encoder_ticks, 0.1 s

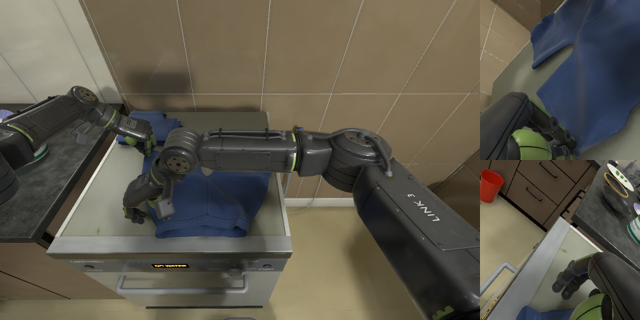R joints 81 -1 -90 88 84 -53 -4, 360 207 71, -1 0 -100, -4 100 0, 43, tips 15 17 125, 23 75 125, 6 75 125, -10 40 66, -21 39 60. L joints 84 38 -95 40 132 -71 -96, 614 307 40, 14 1 -99, -8 100 -1, 0, tips 16 -40 126, 25 -49 125, 8 -49 126, -10 -43 56, -22 -41 51. Torso joints 410. Base. Head 0 46. Camera 105 3 530, 69 0 -72, 0 -100 0
2975,2031,1026,3045,3005,1443,2001,43,15,17,125,23,75,125,6,75,125,-10,40,66,-21,39,60,2999,2482,963,2507,3551,1236,955,0,16,-40,126,25,-49,125,8,-49,126,-10,-43,56,-22,-41,51,410,0,0,2048,2048,2570

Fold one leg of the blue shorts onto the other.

2968,2031,1022,3045,2999,1447,2002,36,15,19,125,23,71,125,6,71,125,-10,40,67,-21,39,59,2998,2482,963,2506,3551,1236,955,0,18,-67,116,20,-38,121,5,-37,120,-11,-42,56,-21,-41,51,410,0,0,2048,2048,2571
